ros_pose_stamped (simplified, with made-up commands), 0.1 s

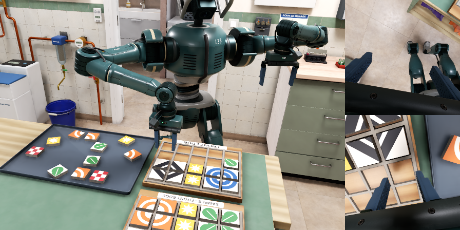R 403 -234 63, 1 -1 -100, -48 -88 0, 50. L 320 241 244, 0 0 -100, -22 -98 0, 110. Base. Camera 1247 -456 640, -85 25 -46, 26 96 3
right_pose: {position: {x: 0.4027, y: -0.2343, z: 0.0635}, orientation: {x: 0.969, y: -0.248, z: 0.008, w: 0.001}}
right_gripper: {position: 0.0500}
left_pose: {position: {x: 0.3196, y: 0.2413, z: 0.2444}, orientation: {x: -0.994, y: 0.109, z: 0.002, w: 0.002}}
left_gripper: {position: 0.1100}
base: {forward: 0.0000, left: 0.0000, turn_left: 0.000}

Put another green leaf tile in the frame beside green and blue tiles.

right_pose: {position: {x: 0.3758, y: -0.2873, z: 0.0635}, orientation: {x: 0.968, y: -0.252, z: 0.003, w: 0.005}}
left_pose: {position: {x: 0.3194, y: 0.2414, z: 0.2446}, orientation: {x: -0.994, y: 0.109, z: 0.002, w: 0.002}}
base: {forward: -0.0002, left: -0.0001, turn_left: 0.000}
